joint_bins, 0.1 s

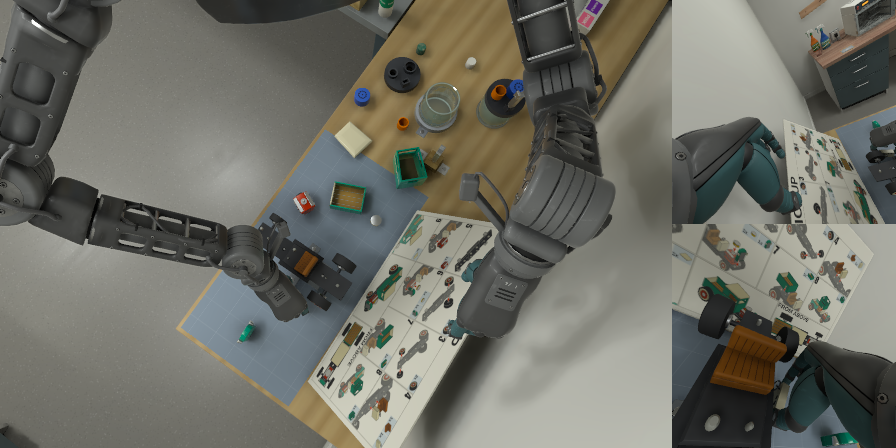R joints 47 52 -94 103 12 -40 69, 455 -177 41, 0 0 -100, 94 34 0, 21, tips 15 21 124, 15 70 125, 7 43 70, -10 40 61. L joints 44 17 -30 111 39 -99 12, 537 67 406, 0 0 -100, -82 57 0, 35, tips 15 -12 124, 15 -81 125, 7 -44 74, -10 -40 66. Torso joints 580. Base. Camera 492 -100 1040, -16 5 -99, 28 96 1

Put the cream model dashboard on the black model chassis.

135 133 126 138 134 122 128 15 128 128 128 128 128 128 128 128 127 128 128 128 128 128 128 128 128 128 128 94 128 128 128 128 128 128 128 128 128 128 128 128 128 128 128 128
